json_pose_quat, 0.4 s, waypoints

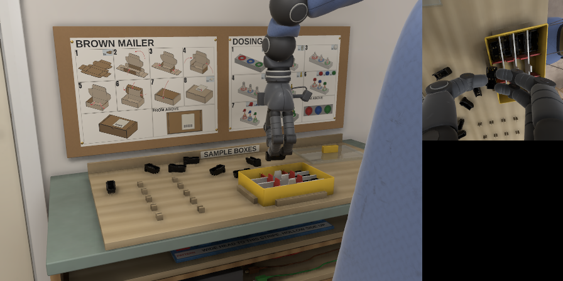R 654 -113 92, -1 0 -100, -94 33 1, 14, tips 0 -21 160, 15 15 160, -15 15 160. Base. Camera -125 426 364, 88 -41 -25, -42 -91 -1
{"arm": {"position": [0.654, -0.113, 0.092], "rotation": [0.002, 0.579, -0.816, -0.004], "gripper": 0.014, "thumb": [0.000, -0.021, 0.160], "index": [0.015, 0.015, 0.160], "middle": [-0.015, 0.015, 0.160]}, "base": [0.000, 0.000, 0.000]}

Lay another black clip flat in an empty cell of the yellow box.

{"arm": {"position": [0.642, -0.103, 0.090], "rotation": [0.002, 0.677, -0.736, -0.004], "gripper": 0.000, "thumb": [0.000, -0.014, 0.155], "index": [0.015, 0.009, 0.158], "middle": [-0.015, 0.010, 0.157]}, "base": [0.000, 0.000, 0.001]}
